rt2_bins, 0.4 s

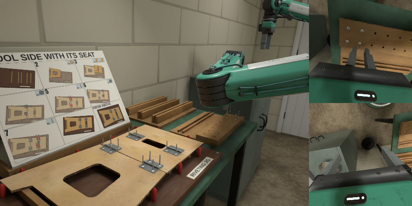R 458 -346 319, 0 0 -100, 0 100 0, 110. L 512 2 59, 0 1 -100, 1 100 1, 20. Base. Camera 218 972 338, 56 -78 -27, -81 -59 4

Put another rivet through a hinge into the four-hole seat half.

0 128 128 128 128 128 128 0 128 125 111 128 128 128 208 128 128 128
